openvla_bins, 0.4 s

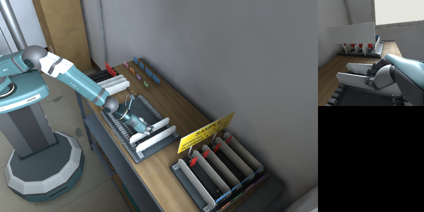R -44 109 1085, 54 22 81, 49 71 -51, 0, tips 15 39 124, 24 51 125, 6 53 124. Base. Camera 948, 7 -70 -72

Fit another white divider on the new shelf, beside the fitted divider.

126 133 135 128 128 128 0 129 133 125 128 126 127 128 126 127 128 128 128
